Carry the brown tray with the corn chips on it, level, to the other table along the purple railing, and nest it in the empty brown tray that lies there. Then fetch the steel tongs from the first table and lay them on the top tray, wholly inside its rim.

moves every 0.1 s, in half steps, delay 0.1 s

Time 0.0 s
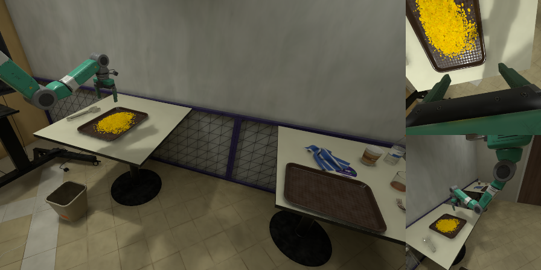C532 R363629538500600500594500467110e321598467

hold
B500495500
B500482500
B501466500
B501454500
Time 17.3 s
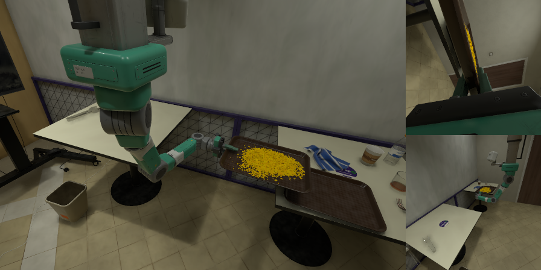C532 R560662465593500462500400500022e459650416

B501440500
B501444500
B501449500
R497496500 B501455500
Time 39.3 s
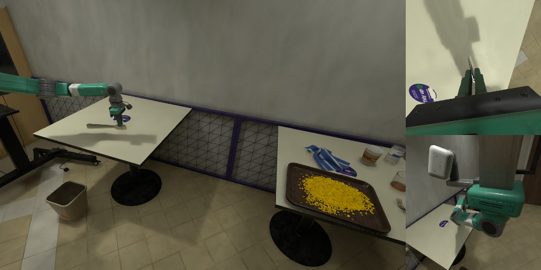C532 R385664521500600500491500400008e299606512

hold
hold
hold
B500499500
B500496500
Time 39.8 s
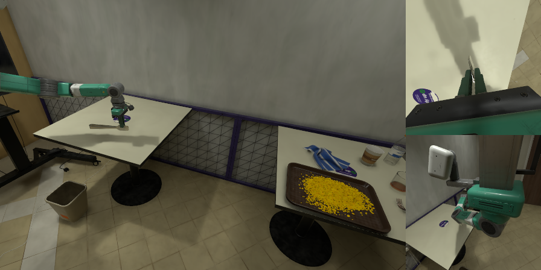C532 R386663520500600500489500401008e300606512

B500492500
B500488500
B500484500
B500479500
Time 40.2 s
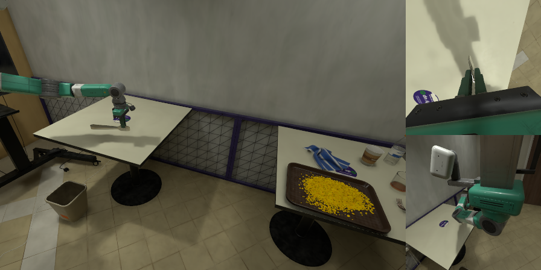C532 R390663519500600500490500401008e304606510

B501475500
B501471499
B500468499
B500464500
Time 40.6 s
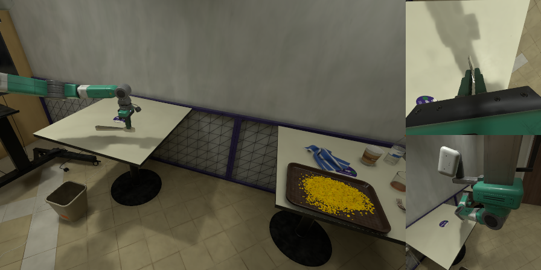C532 R399663516500600500489500401008e312606508

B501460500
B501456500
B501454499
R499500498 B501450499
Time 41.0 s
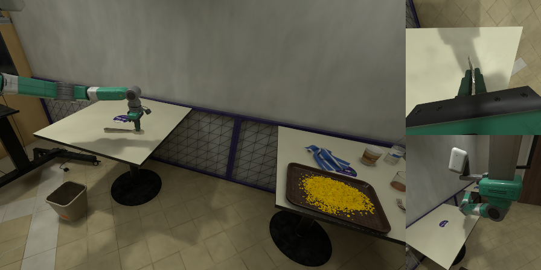C532 R415663510500600500489500401008e328606502

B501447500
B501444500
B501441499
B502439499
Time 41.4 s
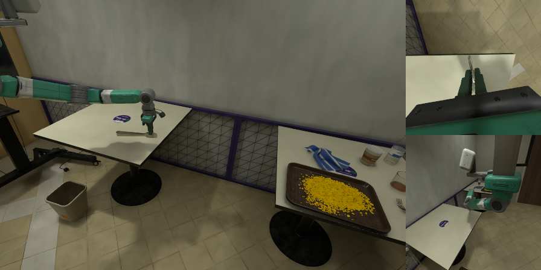C532 R439663502500600500489500401008e356606493

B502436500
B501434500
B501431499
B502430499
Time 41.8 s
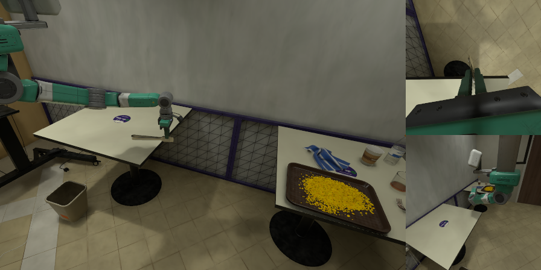C532 R462663494500600500489500401008e375606487

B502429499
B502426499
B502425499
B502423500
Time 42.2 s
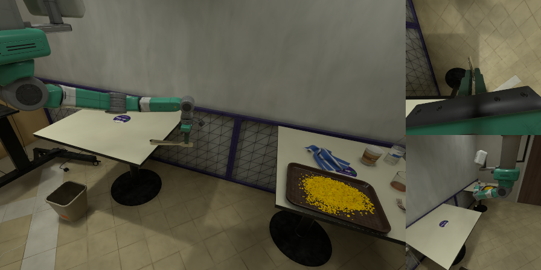C532 R495664483500600500489500401008e413606474

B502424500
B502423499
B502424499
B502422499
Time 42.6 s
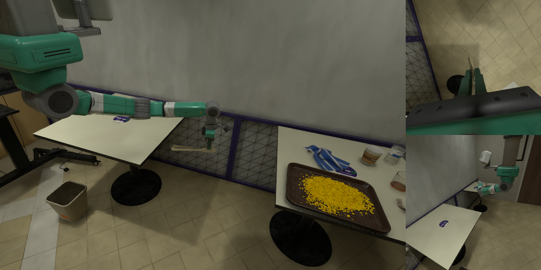C532 R526663472500600500489500401008e444606464

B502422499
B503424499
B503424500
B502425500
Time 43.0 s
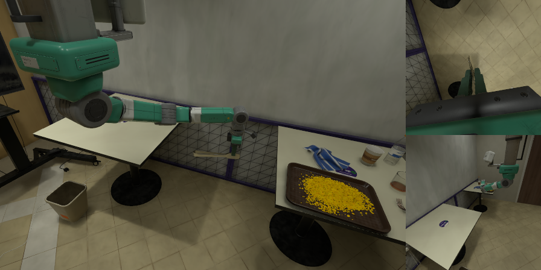C532 R558663462500600500488500401008e475606453

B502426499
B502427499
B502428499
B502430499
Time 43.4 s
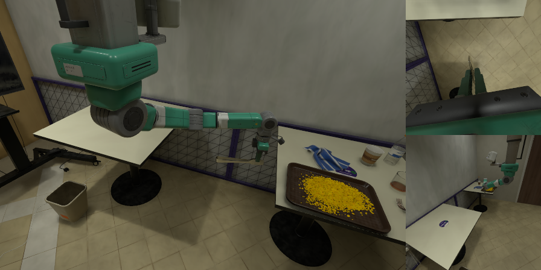C532 R585663453500600500488500401008e498606446

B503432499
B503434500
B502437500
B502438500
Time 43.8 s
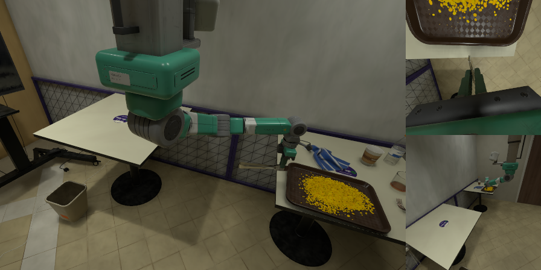C532 R616663442500600500488500401008e532606434

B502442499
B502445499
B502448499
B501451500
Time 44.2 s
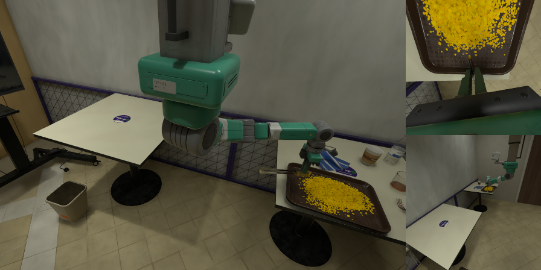C532 R639663434500600500488500401008e555606427

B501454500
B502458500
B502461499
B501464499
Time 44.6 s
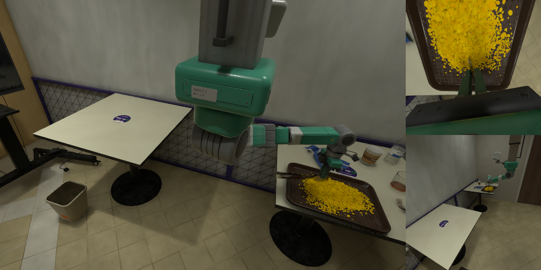C532 R657663428500600500488500401008e573606421

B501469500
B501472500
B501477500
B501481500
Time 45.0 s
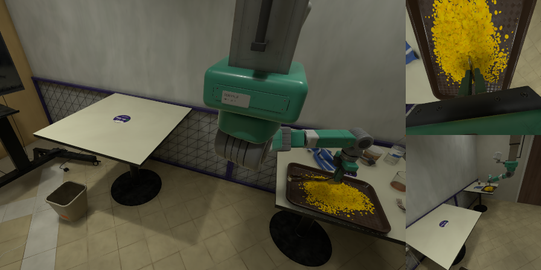C532 R670663423500600500488500401008e584606417

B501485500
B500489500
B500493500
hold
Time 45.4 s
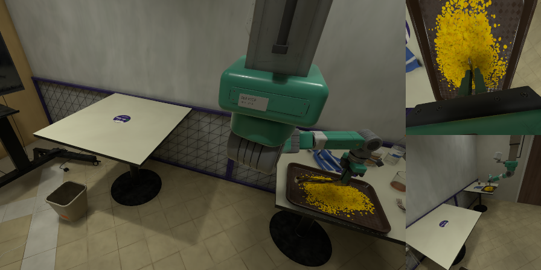C532 R676663421500600500488500401008e589606415

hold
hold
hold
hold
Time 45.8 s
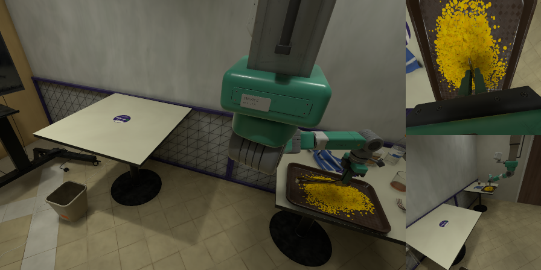C532 R676663422500600500488500401008e589606415

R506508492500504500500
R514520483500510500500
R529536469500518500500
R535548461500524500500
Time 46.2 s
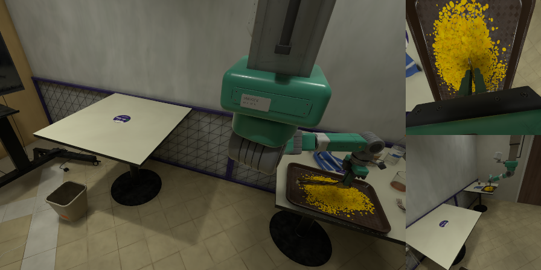C532 R678666419500600500483500401008e590606414

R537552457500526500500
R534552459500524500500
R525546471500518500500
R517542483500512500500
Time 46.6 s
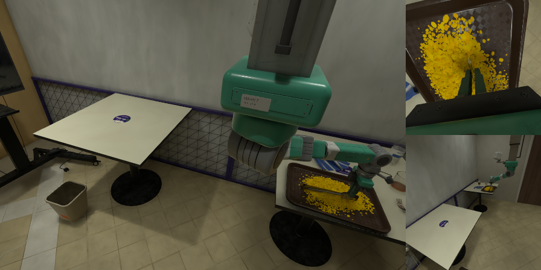C532 R684676411500600500467500406008e598607407

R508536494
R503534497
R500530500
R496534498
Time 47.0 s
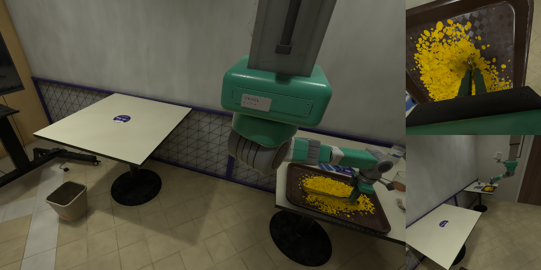C532 R687682410500600500464500407009e602608401

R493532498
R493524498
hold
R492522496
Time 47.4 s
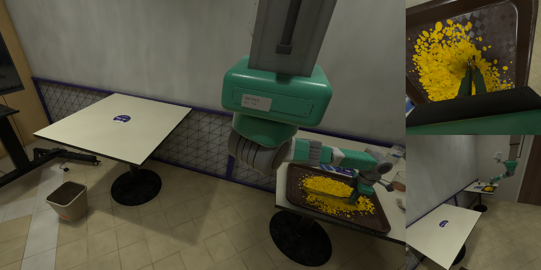C532 R687683410500600500464500407008e602608401

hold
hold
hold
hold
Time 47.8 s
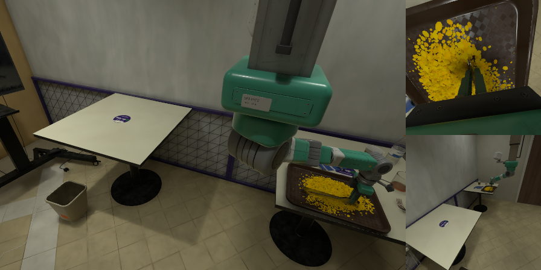C532 R687683410500600500464500407008e602608401

hold
R492522496499500498511
hold
hold
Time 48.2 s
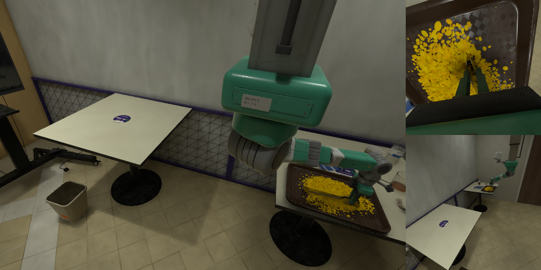C532 R686686410500600500464500407020e602610400

hold
R501498502500500500518
hold
hold
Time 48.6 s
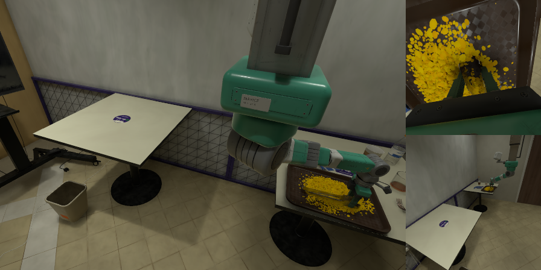C532 R686686410500600500464500407038e602610400

hold
R500500500500500500516
hold
R500496500500500500514
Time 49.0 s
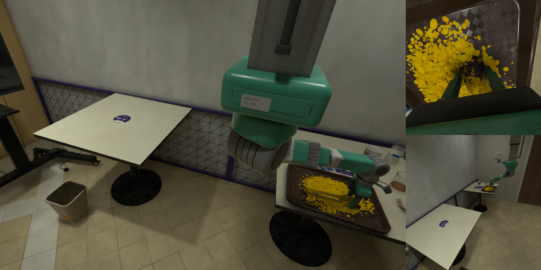C532 R686686410500600500464500407054e602609400

R500490500
R500476500
R498450501
R494426499e484480534
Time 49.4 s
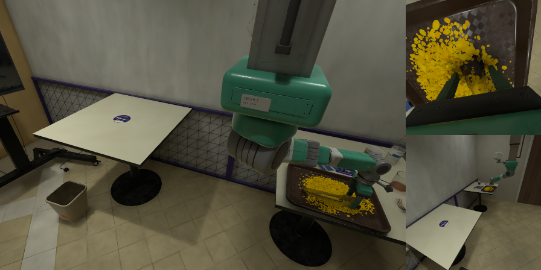C532 R686681410500600500464500407068e600609403

R483414496e473480543
R470412489500500500503e463488546
R455414480e454496545
R444416476
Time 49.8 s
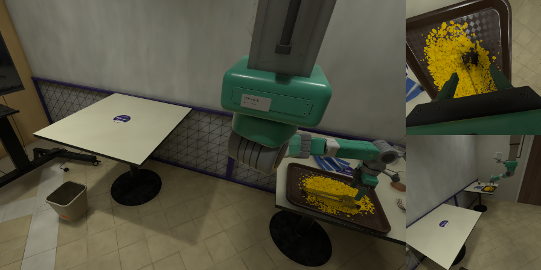C532 R682666408501600500464501407071e596606409

R441420476
R447432479
R462452485
R477470491
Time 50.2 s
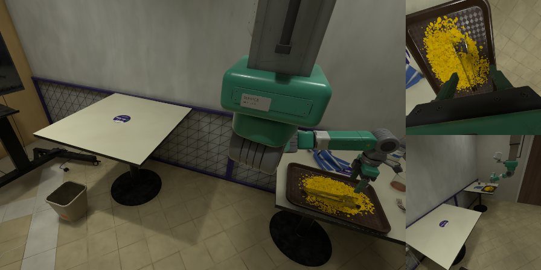C532 R672651404501600500464501407071e587606417

R491486495
hold
hold
hold
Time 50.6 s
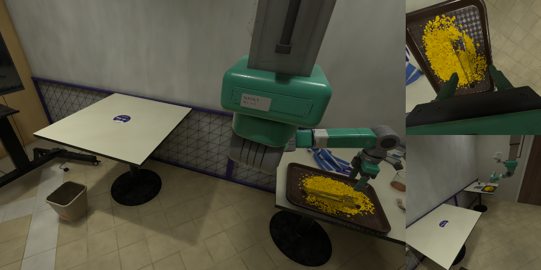C532 R670648403501600500464500407071e585606418

hold
hold
hold
hold
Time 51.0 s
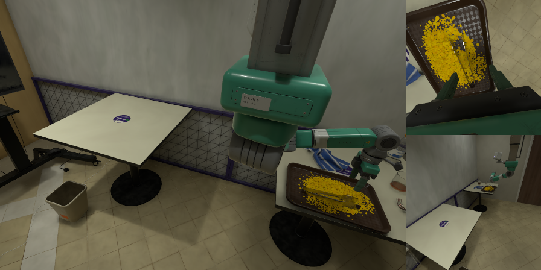C532 R670648403500600500464500407071e585606418

hold
hold
hold
hold
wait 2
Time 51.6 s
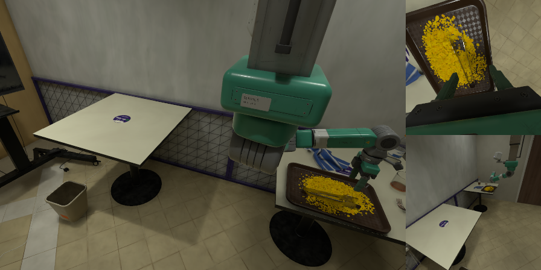C532 R670648403500600500464500407071e585606418

hold
hold
hold
hold
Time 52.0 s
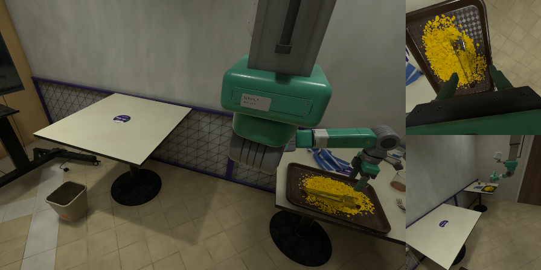C532 R670648403500600500464500407071e585606418

hold
hold
hold
hold
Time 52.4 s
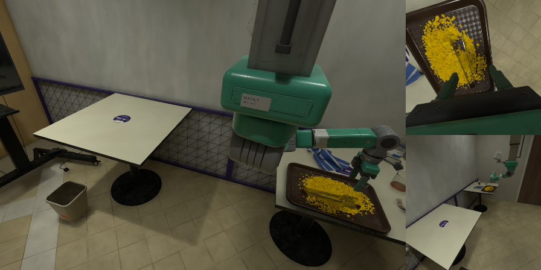C532 R670648403500600500464500407071e585606418

done
